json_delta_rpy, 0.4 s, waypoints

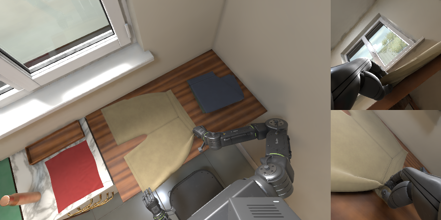R 399 -181 14, 1 -1 -100, 100 -1 1, 0, tips 15 45 98, 16 54 105, 4 50 104, -11 48 102, -23 50 92. L 302 228 6, 94 -6 -34, -34 2 -94, 0, tips 14 -35 102, 19 -47 105, 4 -49 104, -10 -47 102, -23 -48 92. Base. Camera 266 76 1068, 33 -17 -93, -56 -83 -5

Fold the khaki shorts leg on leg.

{"right": {"position": {"x": 2.9, "y": -0.9, "z": -2.2}, "rotation": {"roll": -0.1, "pitch": 0.2, "yaw": -0.1}, "thumb": {"thumb_x": 1.6, "thumb_y": 17.3, "thumb_z": -10.9}, "index": {"index_x": 0.0, "index_y": -21.0, "index_z": -8.0}, "middle": {"middle_x": 0.2, "middle_y": -6.4, "middle_z": -2.5}, "ring": {"ring_x": 0.0, "ring_y": -1.5, "ring_z": 0.0}, "little": {"little_x": 0.0, "little_y": -1.1, "little_z": 0.0}}, "left": {"position": {"x": -1.4, "y": -0.2, "z": 0.4}, "grip": 0.00, "thumb": {"thumb_x": 3.3, "thumb_y": -27.5, "thumb_z": -16.9}, "index": {"index_x": -2.1, "index_y": 18.8, "index_z": -9.0}, "middle": {"middle_x": -0.2, "middle_y": 8.4, "middle_z": -4.1}, "ring": {"ring_x": 0.0, "ring_y": 2.0, "ring_z": 0.0}, "little": {"little_x": 0.0, "little_y": 2.0, "little_z": 0.0}}, "base": {"forward": 0.0, "left": 0.1, "turn_left": 0.0}}
